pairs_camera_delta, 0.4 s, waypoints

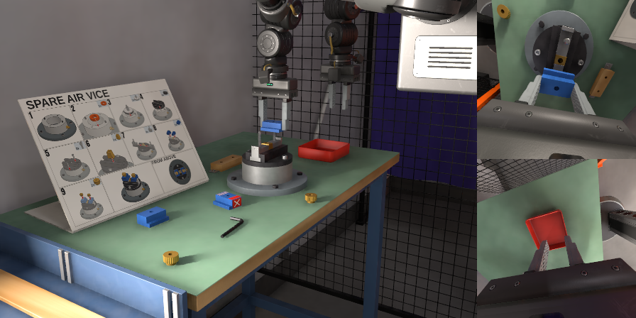R 305 -165 1538, 2 96 27, 78 16 -60, 32. L 94 -92 1326, 1 96 27, -82 -15 55, 55. Base. Camera 427, -2 -96 -27

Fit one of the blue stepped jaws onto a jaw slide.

R: position x=+0 y=+0 z=+0 rotation rx=-0.1 ry=+0.0 rz=-0.1 | L: position x=+0 y=+11 z=+3 grip=-14 | base forward=+0 left=+0 turn_left=+0.0
